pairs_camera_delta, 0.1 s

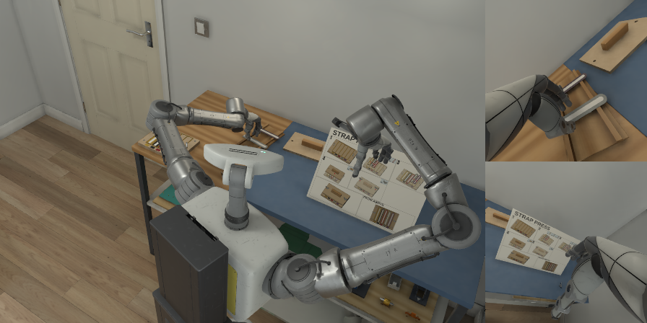R 380 8 1330, -4 76 64, 77 -39 51, 104, tips 9 -10 133, 25 112 135, 7 113 135, -11 113 131. L 45 -121 2019, -3 75 67, -64 50 -59, 30, tips 15 -27 134, 26 -74 135, 7 -74 136, -10 -43 71. Base. Camera 1258, 4 -76 -65

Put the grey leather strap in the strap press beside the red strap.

R: position x=+0 y=+0 z=+0 thumb thumb_x=+0 thumb_y=+0 thumb_z=+0 index index_x=+0 index_y=+0 index_z=+0 ring ring_x=+0 ring_y=+0 ring_z=+0 | L: position x=+1 y=+12 z=+12 rotation rx=+0.0 ry=+0.4 rz=+0.3 thumb thumb_x=+0 thumb_y=+0 thumb_z=+0 index index_x=+0 index_y=+1 index_z=+0 middle middle_x=+0 middle_y=+1 middle_z=+0 ring ring_x=+0 ring_y=+0 ring_z=-1 | base forward=+0 left=+0 turn_left=+0.0
